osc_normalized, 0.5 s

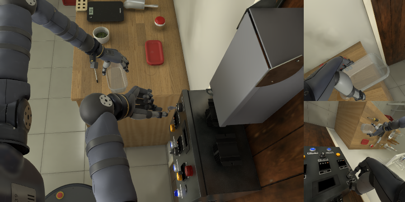R 468 235 1396, 94 -6 -33, -19 72 -67, 13, tips 15 27 124, 15 66 125, 6 43 74, -10 40 66, -22 39 60. L 333 611 1054, 1 -7 -100, -99 -16 0, 88, tips 15 6 124, 21 -103 125, 4 -91 125, -12 -92 122, -27 -92 108. Camera 370 -60 2036, 11 45 -88, 99 -9 7

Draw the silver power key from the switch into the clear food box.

[-0.020, 0.050, -0.056, 0.142, 0.069, -0.108, 0.73, 0.000, 0.000, 0.000, 0.000, 0.000, 0.000, 0.000, 0.000, 0.000, 0.000, 0.000, 0.000, 0.000, 0.000, 0.000, 0.156, -0.666, 0.081, -0.004, -0.001, -0.308, -0.51, 0.000, 0.000, 0.000, 0.000, 0.000, 0.000, 0.000, 0.000, 0.000, 0.000, 0.000, 0.000, 0.000, 0.000, 0.000]
